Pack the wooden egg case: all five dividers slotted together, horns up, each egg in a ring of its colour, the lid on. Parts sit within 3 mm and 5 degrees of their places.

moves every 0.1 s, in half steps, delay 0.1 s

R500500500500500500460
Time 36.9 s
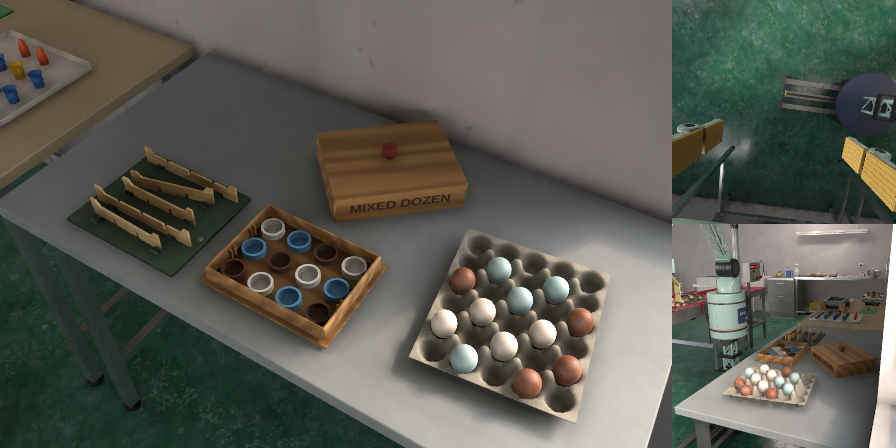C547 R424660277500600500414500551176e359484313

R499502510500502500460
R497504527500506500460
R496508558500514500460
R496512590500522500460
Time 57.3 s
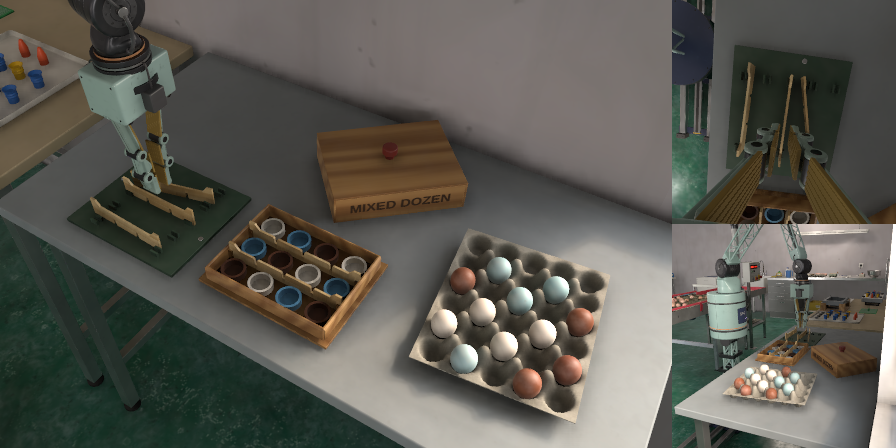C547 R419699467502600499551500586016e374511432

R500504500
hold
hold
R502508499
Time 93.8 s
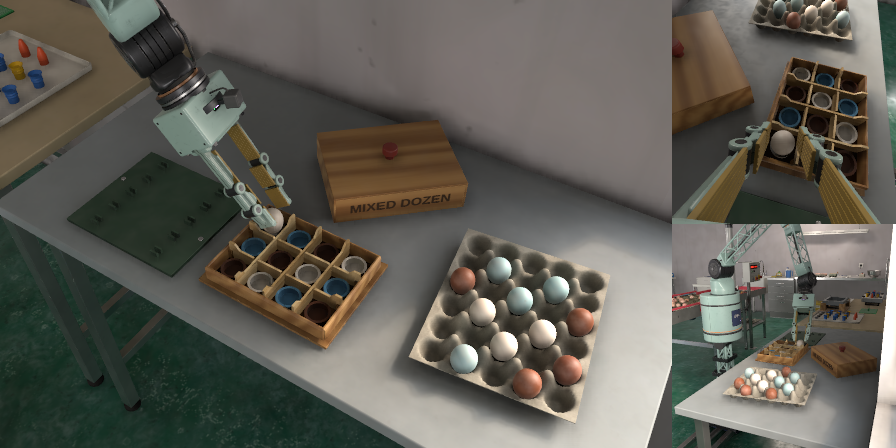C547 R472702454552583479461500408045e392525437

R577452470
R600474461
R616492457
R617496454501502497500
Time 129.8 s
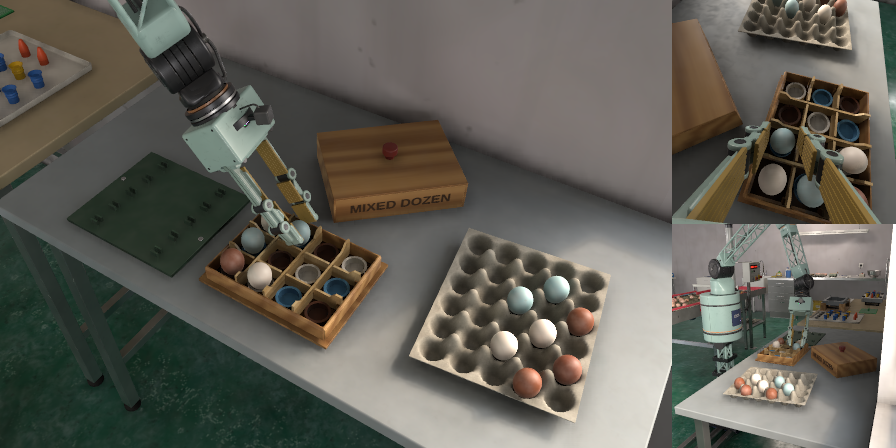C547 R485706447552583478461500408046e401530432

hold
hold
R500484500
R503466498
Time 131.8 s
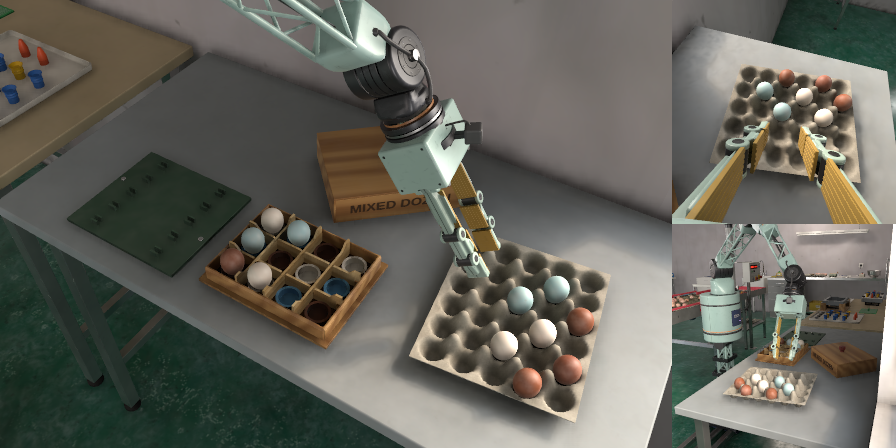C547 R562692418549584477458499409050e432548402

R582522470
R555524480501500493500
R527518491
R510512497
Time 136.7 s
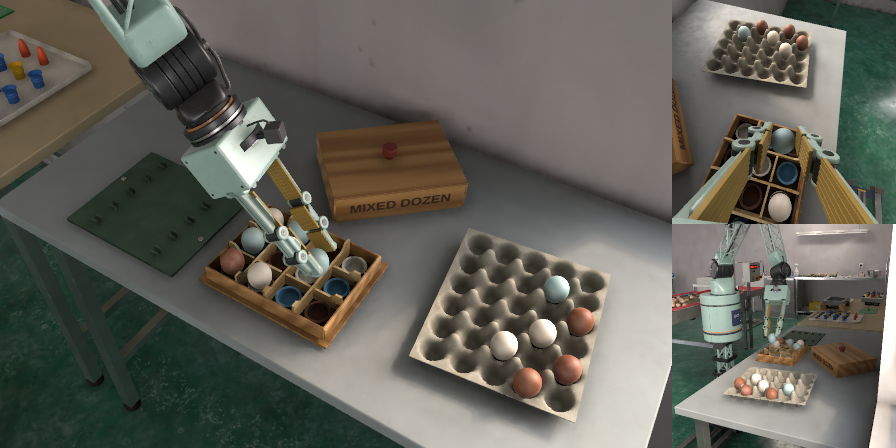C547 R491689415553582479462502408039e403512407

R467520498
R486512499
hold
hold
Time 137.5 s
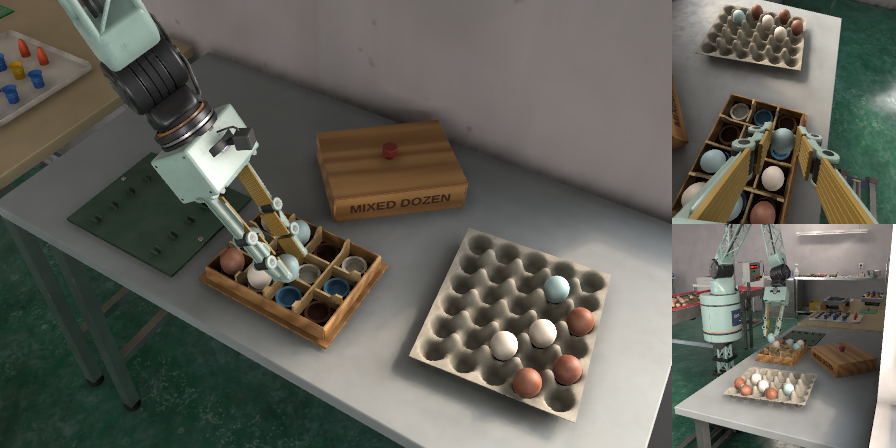C547 R482692414551583478461500408039e401513409

R500554500
R500554500
R501542502
R498524501
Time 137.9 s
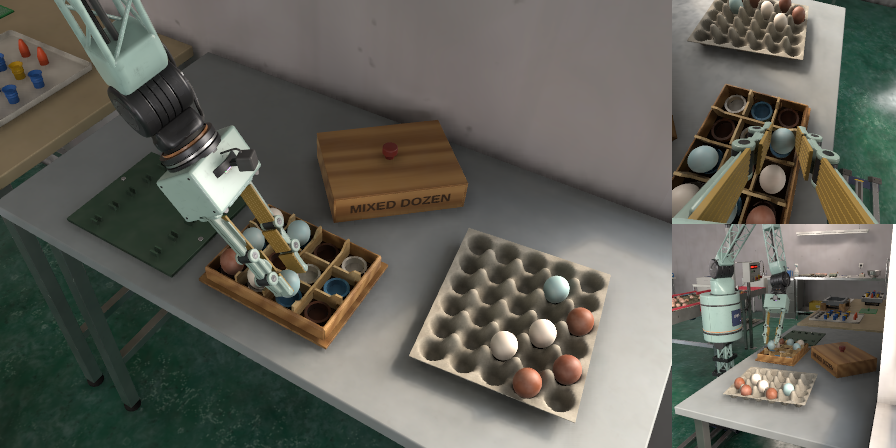C547 R482703414551583478461500408039e407520413

R500510500
R499504498
hold
hold
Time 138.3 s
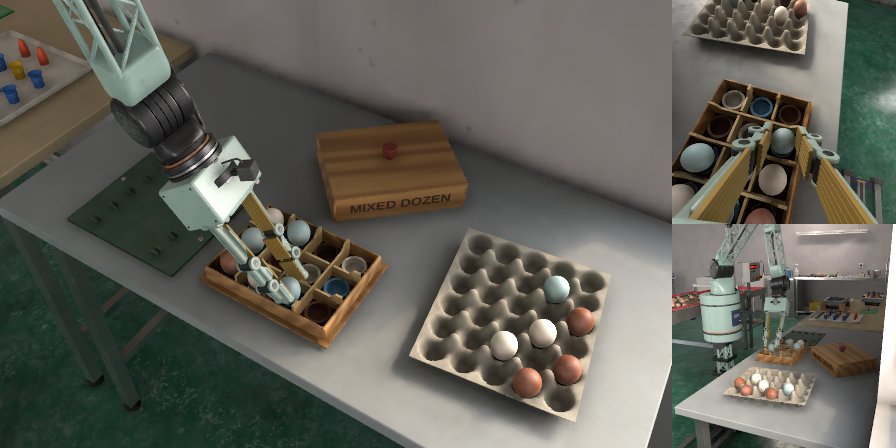C547 R482706414552583478461500408039e409523414

R500502500498500501510
R500502500498500501506
R500502500500500500500
hold
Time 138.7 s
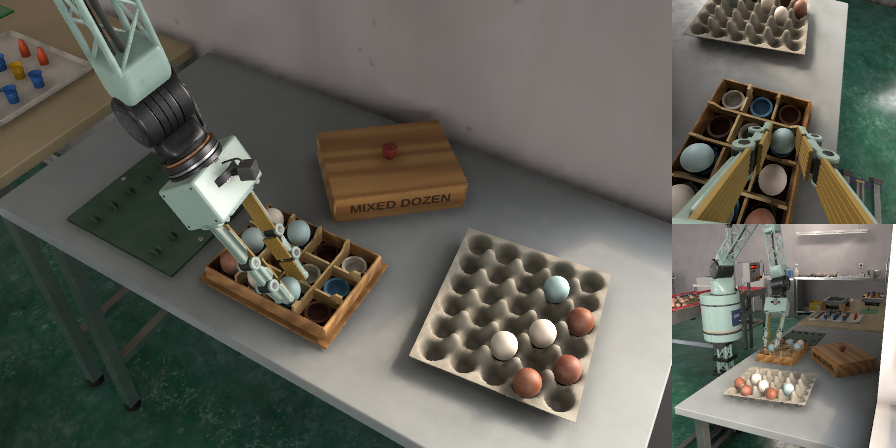C547 R482706414551583478461500408041e408523414

hold
hold
R500484500
R503466498
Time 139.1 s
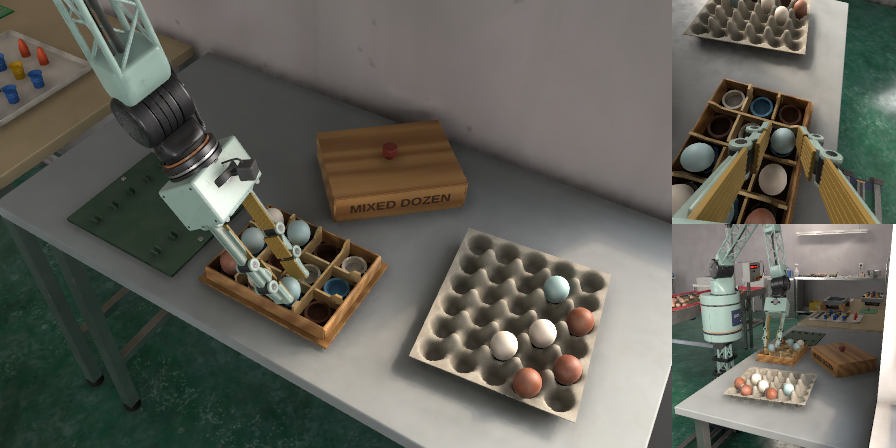C547 R482706414552583478461500408045e408523414

R520444491
R542436481500500500505
R572450468
R595472460
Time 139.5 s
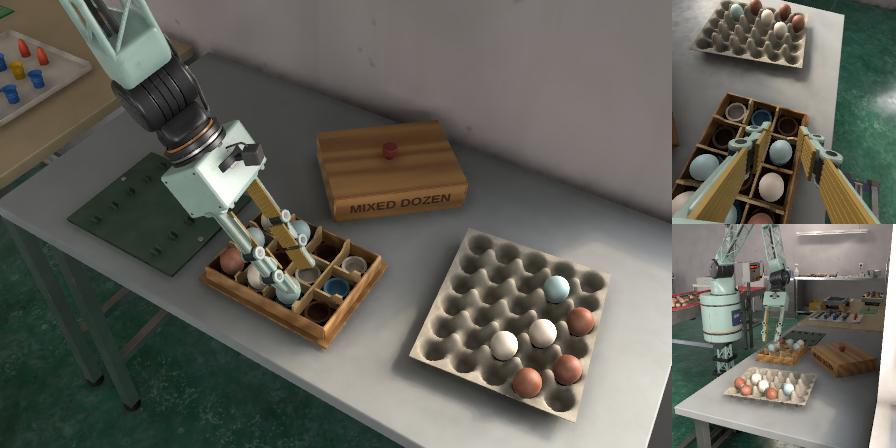C547 R486696413552583478461500408045e405516409

R610494451500502500500
R612498450
R615498451
R615498451501500497500
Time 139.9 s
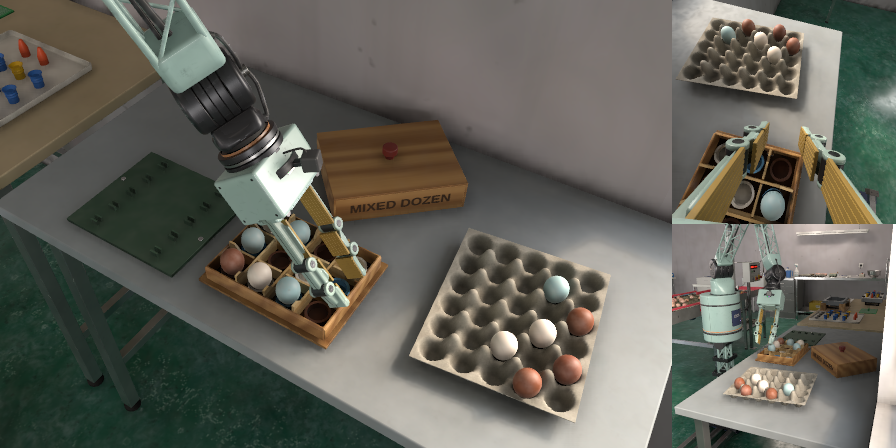C547 R508693403550584477460499408050e413519398

R615498451
R615498451500500496500
R616498450
R616498450
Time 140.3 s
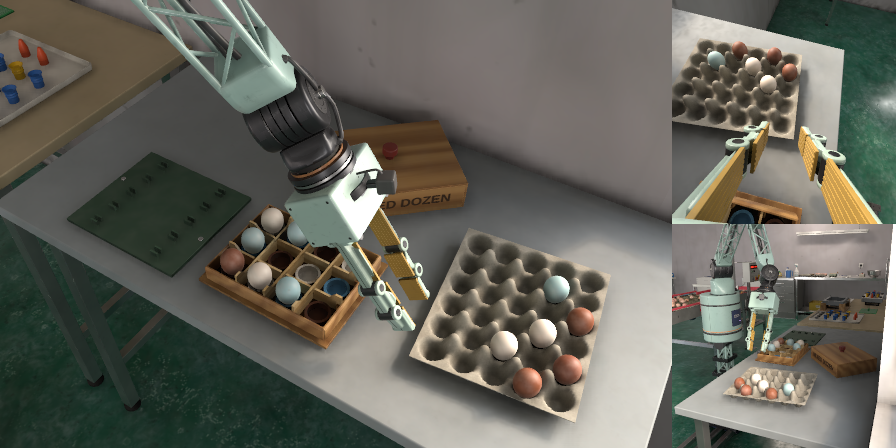C547 R528692394549584477460499409050e423527389

R615498448500500496500
R614500449
R610506451
R601512456501500493500
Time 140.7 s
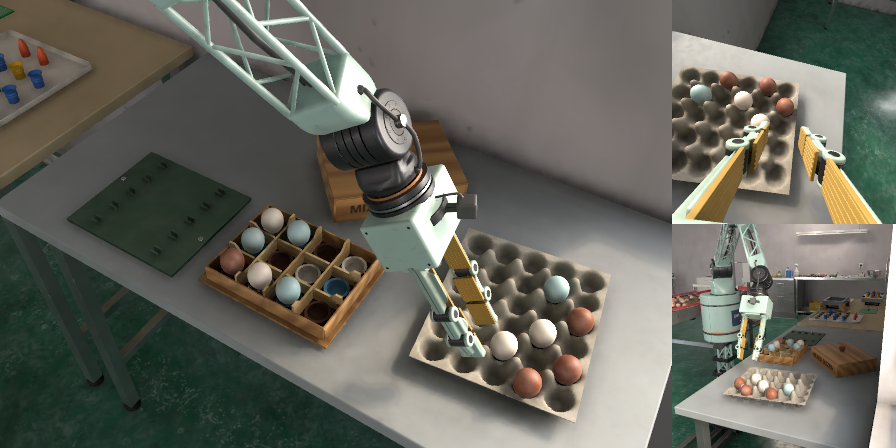C547 R555693382549584477459499409050e433538381

R581520465
R555524475499500494500
R530518488
R511512496
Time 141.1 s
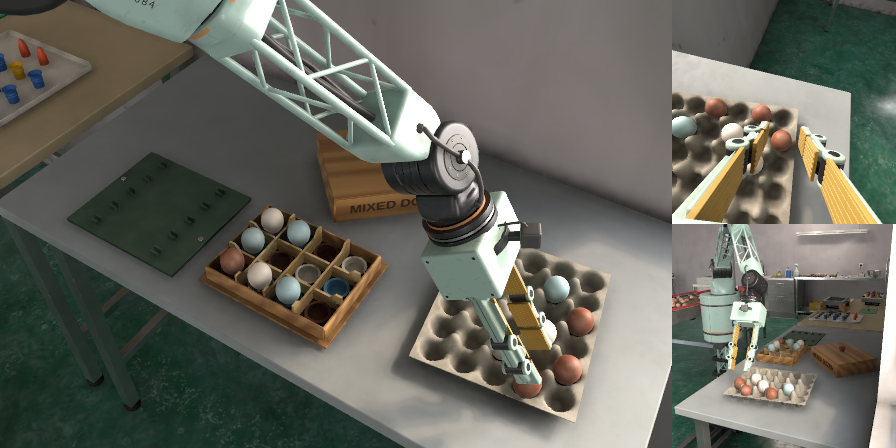C547 R572696375549584477458499409050e441550375

hold
hold
hold
hold
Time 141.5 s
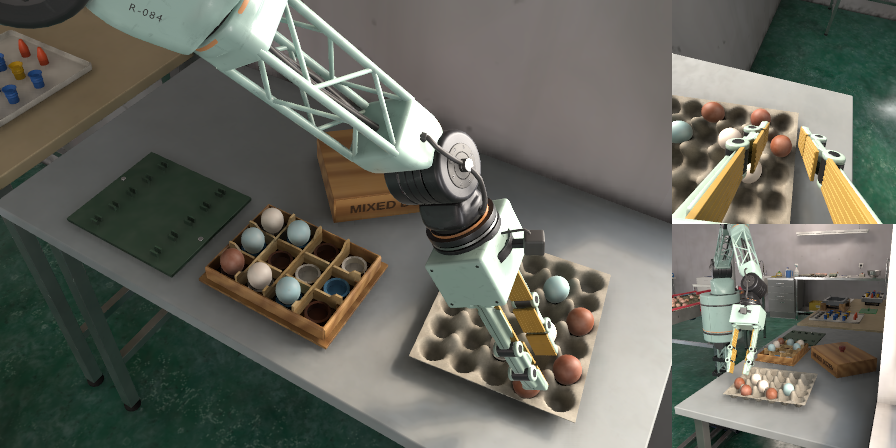C547 R573698374551583477459500409050e442551375

R499506503
R499516503
R500530500
R500536500
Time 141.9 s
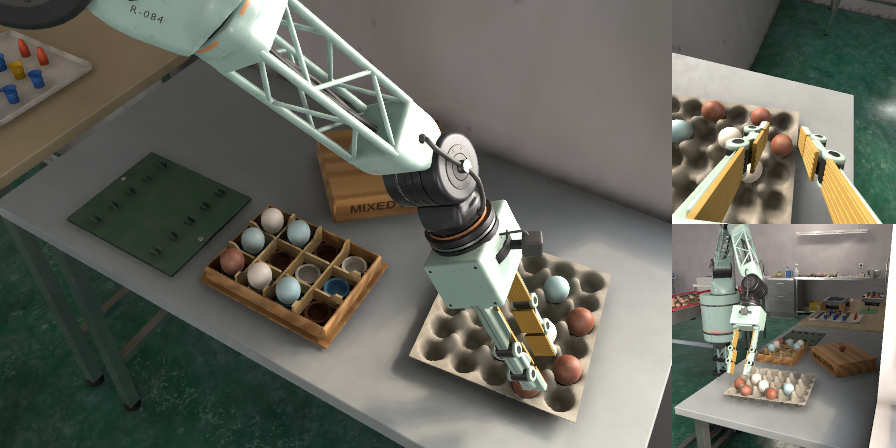C547 R573699375551583477459500409050e442552376

R500536500
R499528503
R500516500
R500508500
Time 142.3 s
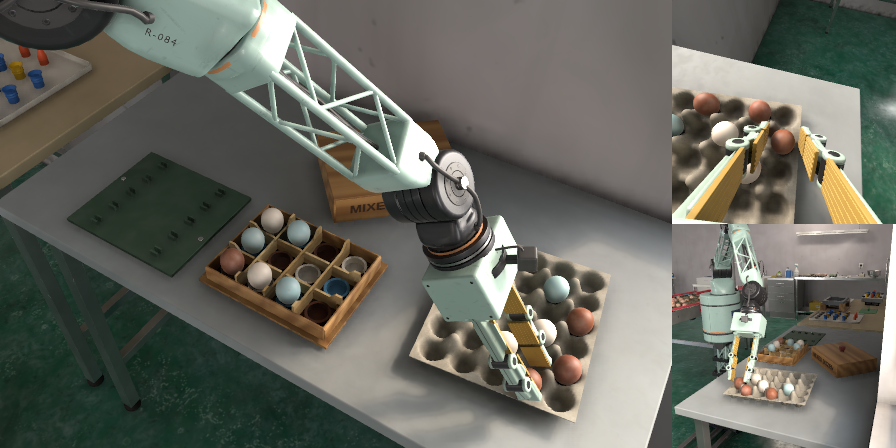C547 R573706375551583477458500409050e444557376

hold
hold
hold
R500500500500500500485
R500500500
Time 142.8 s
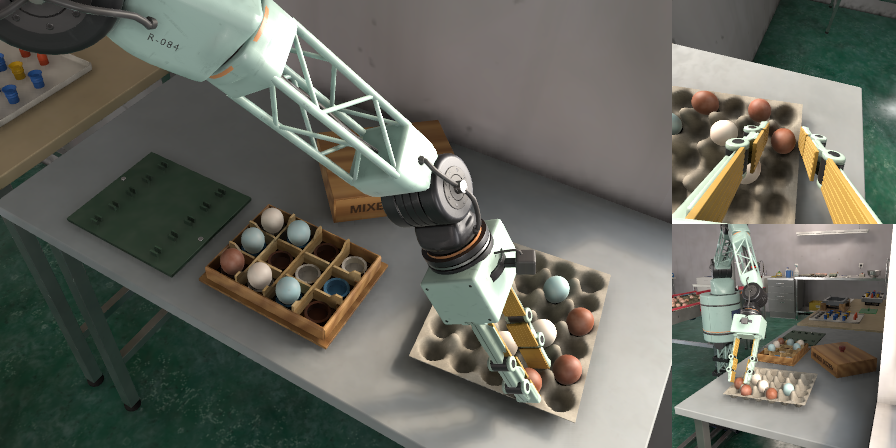C547 R573707375551583477459500409050e445558376

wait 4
R500500500500500500495
hold
hold
R500482500
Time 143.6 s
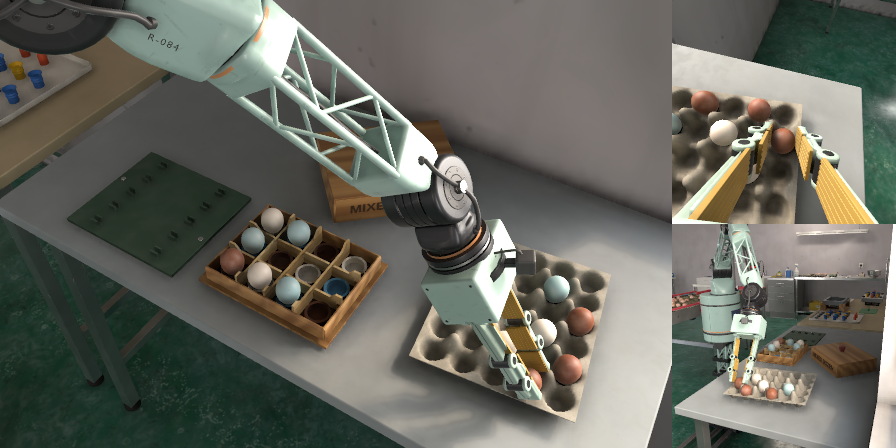C547 R573707375551583477459500409039e445558376

R498462501
R488430507
R475416517
R447426532
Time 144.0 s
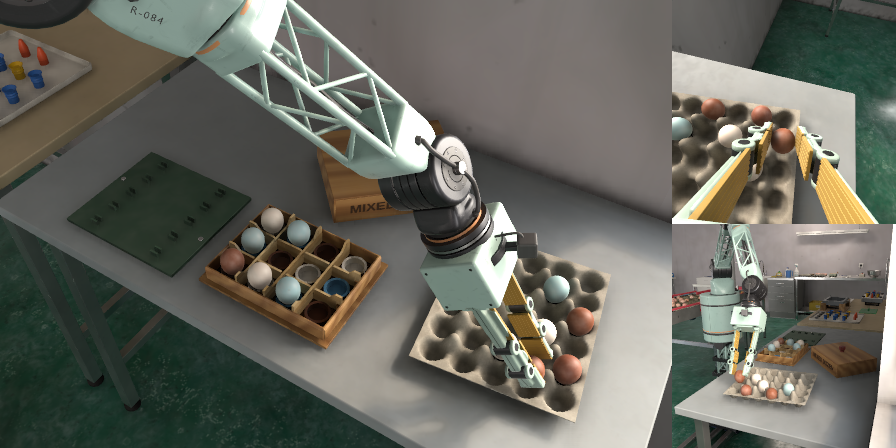C547 R572697375552582477459500409039e442552376

R424450548
R405478559
R394494565
R391502567
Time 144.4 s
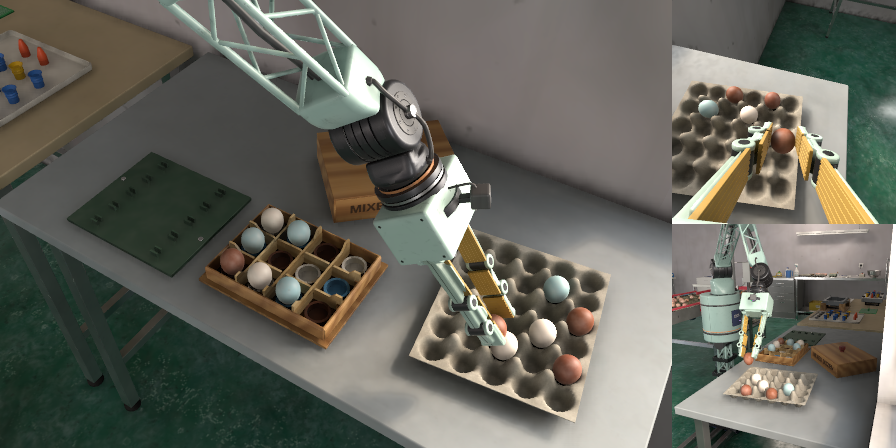C547 R555688386553582478459501409039e432536381

R391502567
R390504565500500504500
R390504565
R390504565
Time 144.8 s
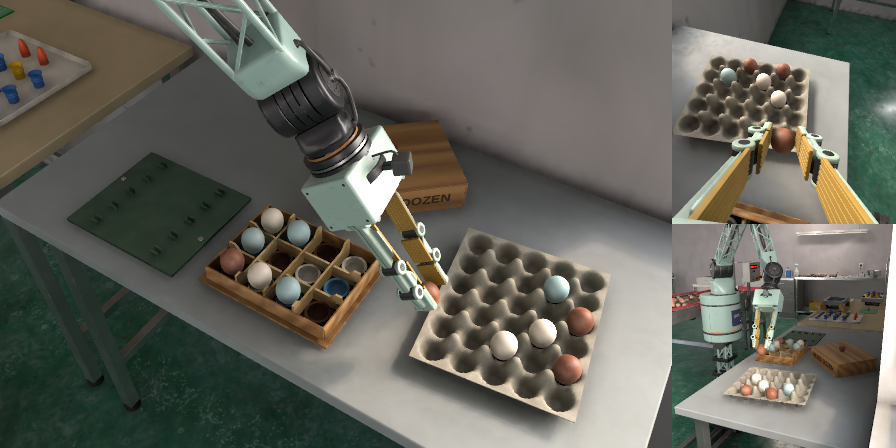C547 R533688400553582478460501408039e422526392

R393502566499500505500
R392504564
R390504565
R391504567
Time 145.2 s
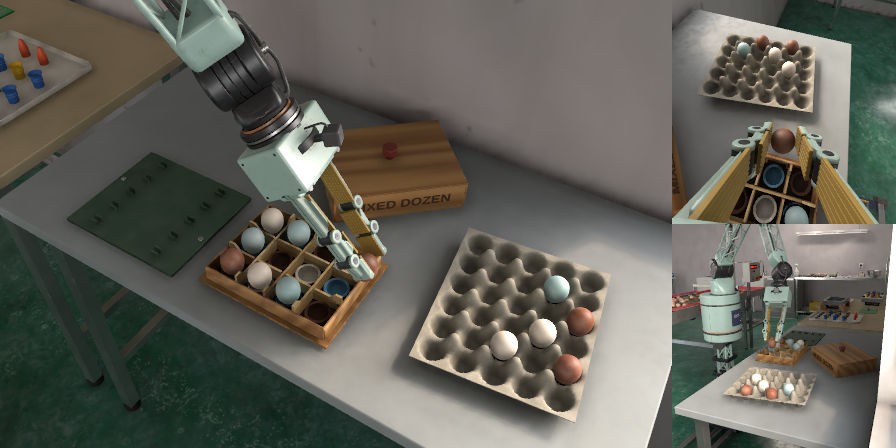C547 R510688414553582478460501408039e411519402

R393504566
R393506563500500504500
R398510560
R419516548
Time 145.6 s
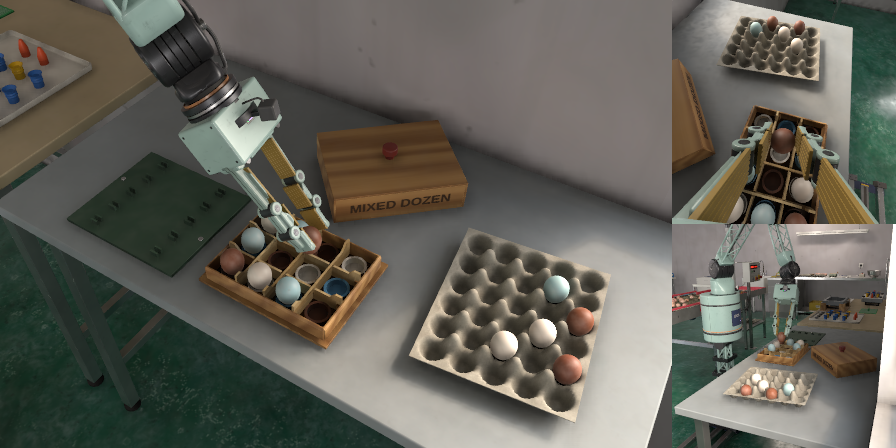C547 R488688428553582479461501408039e400514414

R442520535499500503500
R468518521
R488510507
hold
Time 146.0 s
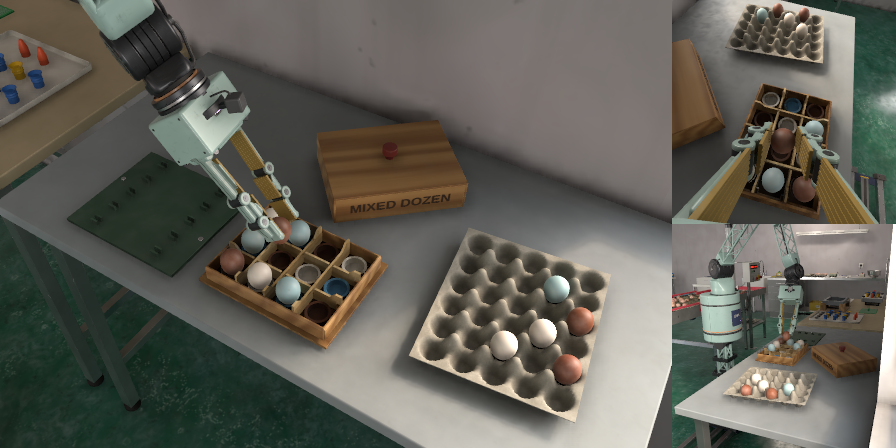C547 R477691435553582478461500408039e394514422

R499502498
hold
hold
R500510500
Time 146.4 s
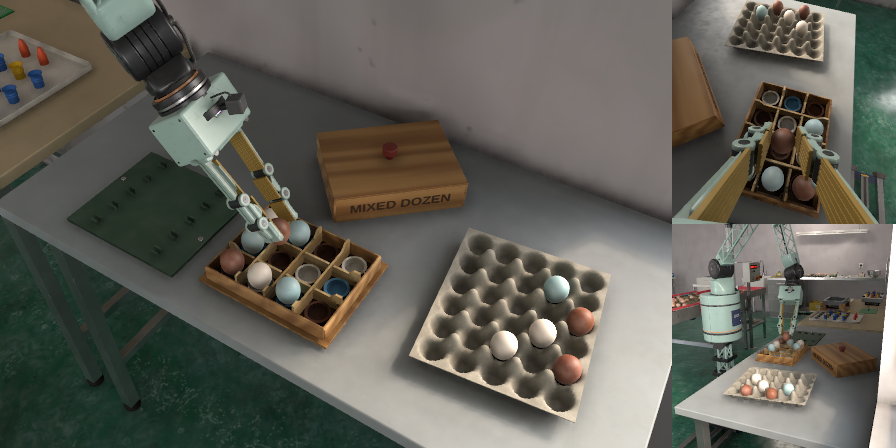C547 R477692434552583478461500408039e395515422

R500524500
R501542502
R501554502
R501552502
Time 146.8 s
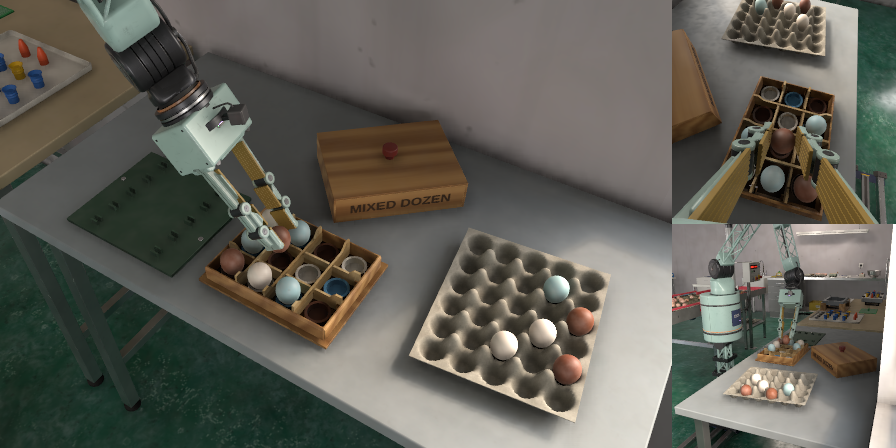C547 R477698434552583478461500408039e397518424

R500544500
R498524501
R500512500
hold
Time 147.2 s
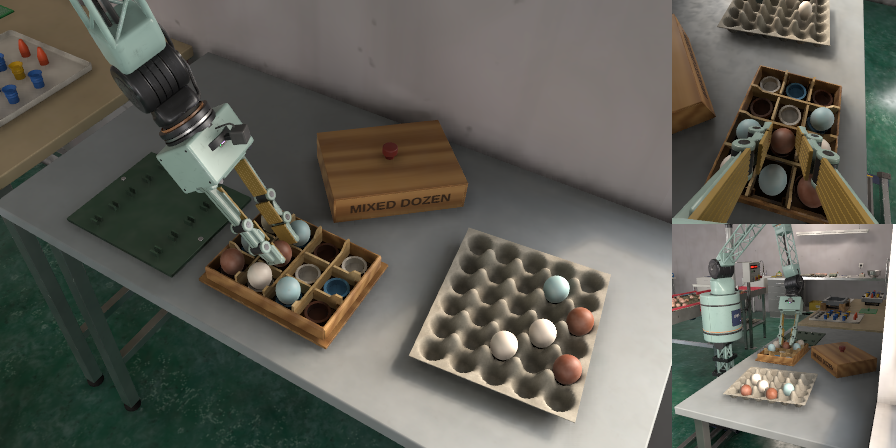C547 R477706434552582478461500408039e401525427

hold
R500500500
hold
hold
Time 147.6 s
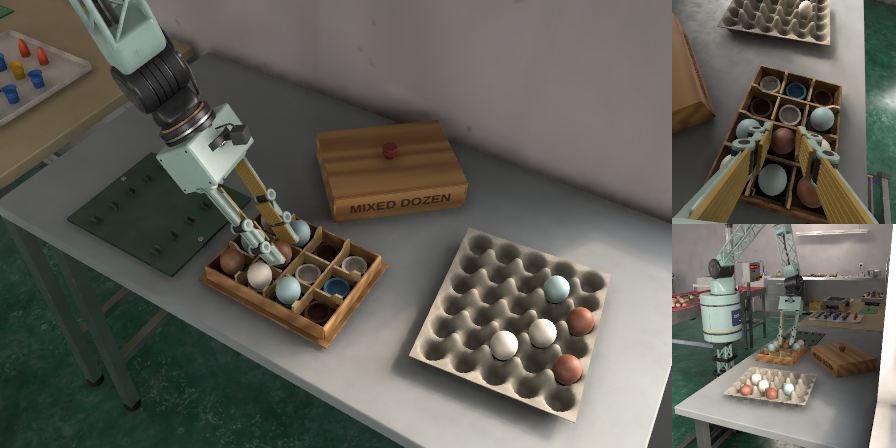C547 R477706434552583478461500408039e401525427

hold
hold
hold
hold
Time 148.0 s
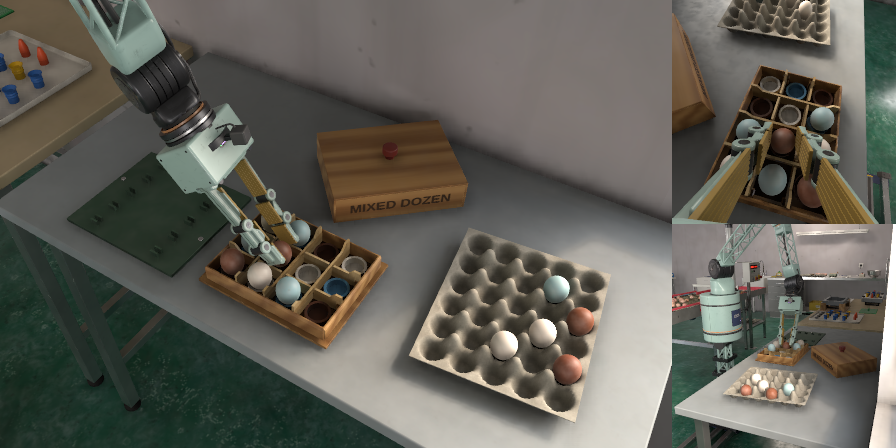C547 R477706434552583478461500408039e401525427

hold
R500500500500500500510
R500500500500500500506
hold
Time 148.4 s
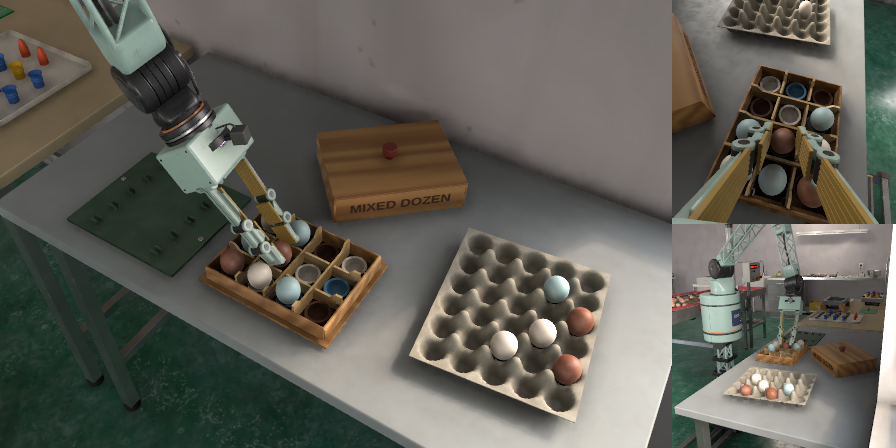C547 R477706434552583478461500408044e401525427

hold
hold
hold
R500484500
R504466500
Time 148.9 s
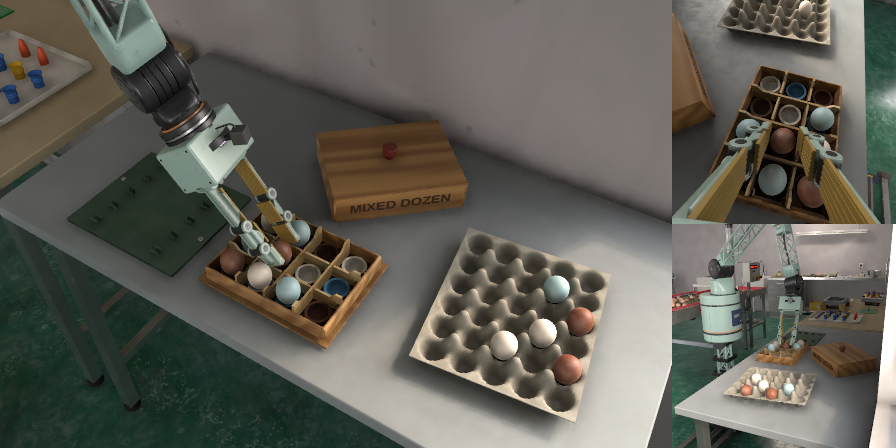C547 R477706434552583478461500408045e401525427

R518444492
R539438480499500503505
R571452464
R595474453500502500500
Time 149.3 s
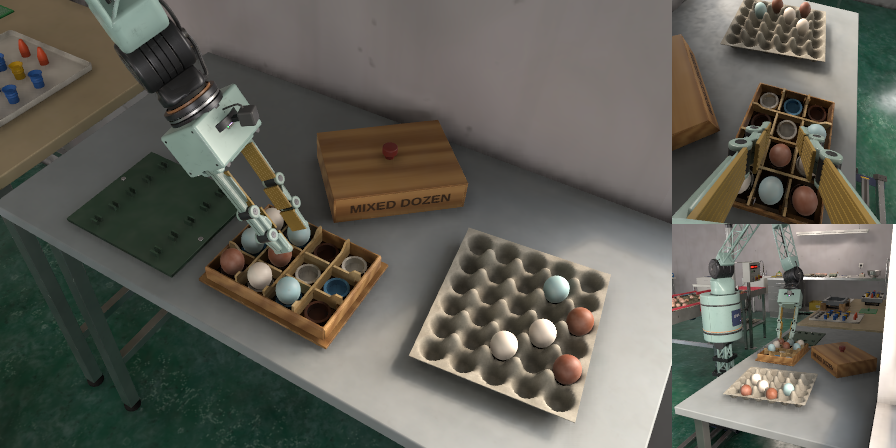C547 R483694432551583478461500408045e399518422

R608494447
R610496446
R612498446501500497500
R614502446
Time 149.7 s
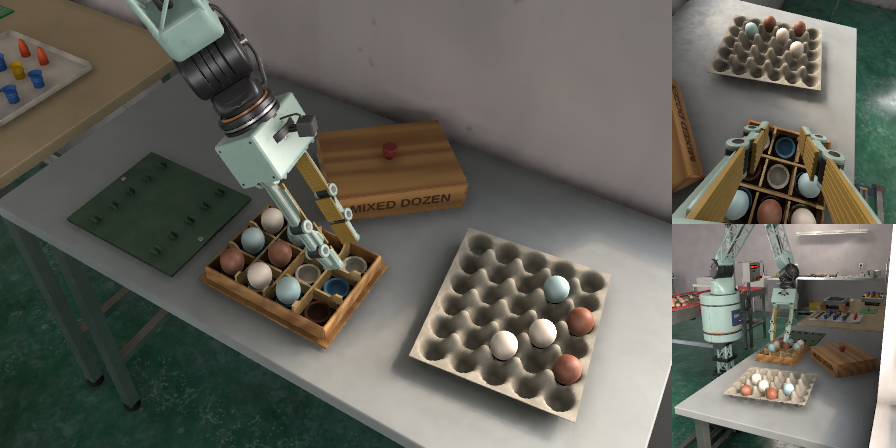C547 R505692421550584477460499408050e408520411

R613500445
R612500446500500496500
R612500446
R613500445500500496500
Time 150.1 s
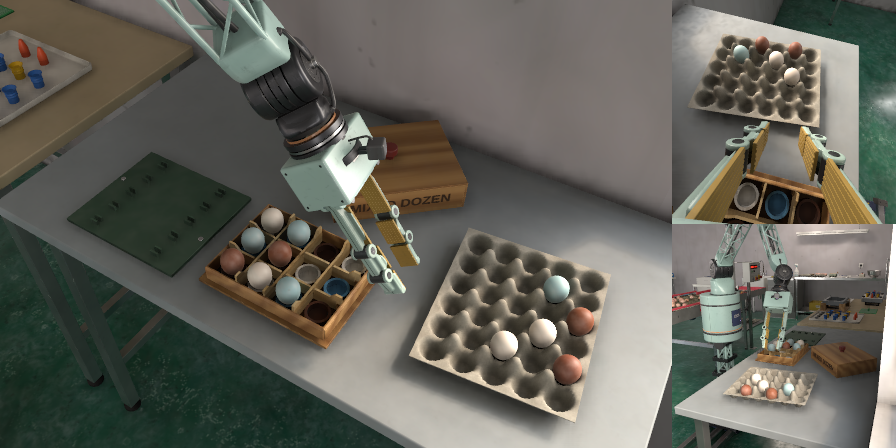C547 R529692409550584477459499409050e419527401

R613500445
R614500446500500496500
R608506447
R600514450
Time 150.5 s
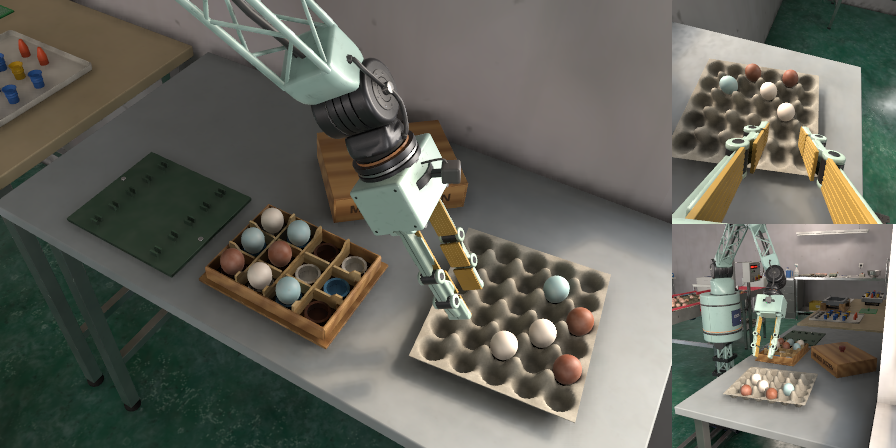C547 R552692398549584477459499409050e430537392

R579522462
R554524474501500493500
R527520487
R511510496500500496500
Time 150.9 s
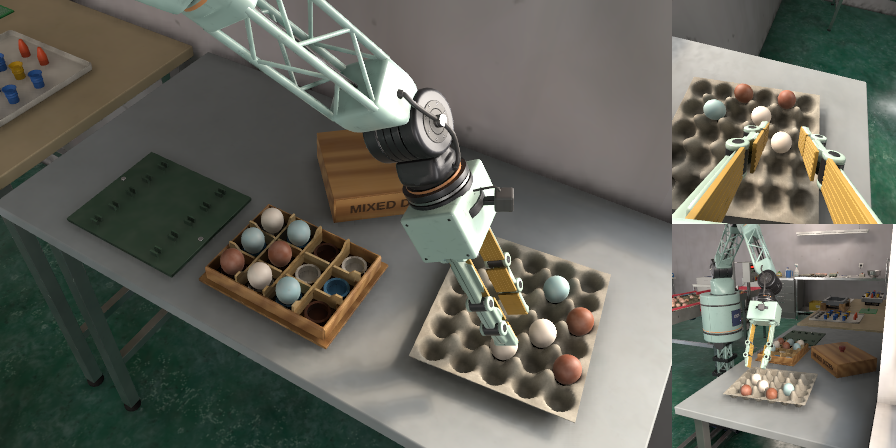C547 R566697391549584477458500409050e438548386

hold
hold
hold
R500502500
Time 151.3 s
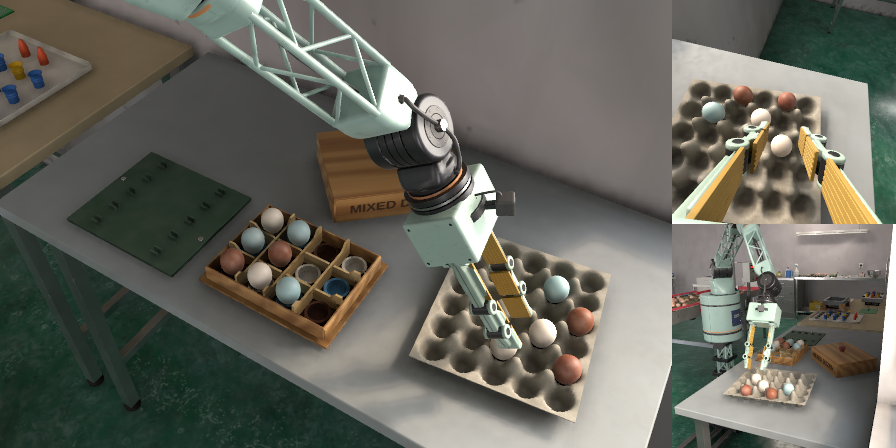C547 R567698391550583477458500409050e439550386

hold
hold
R500508500
R500516500
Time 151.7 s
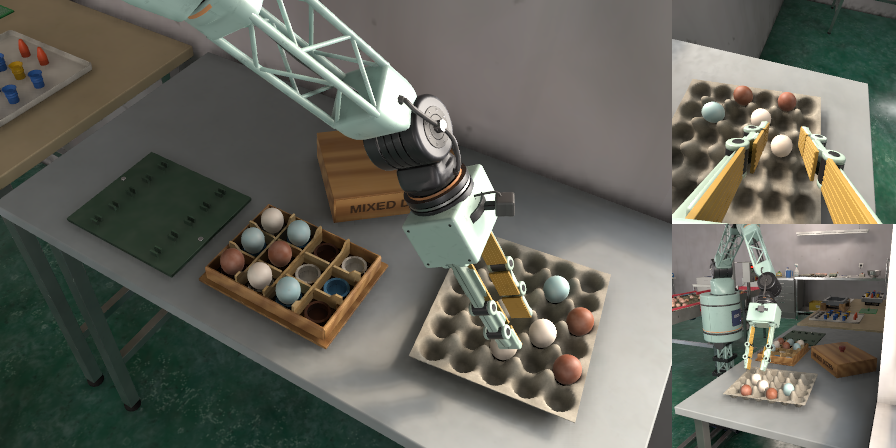C547 R567698391551583477458500409050e439550386

R500530500
R500536500
R500534500
R500526500
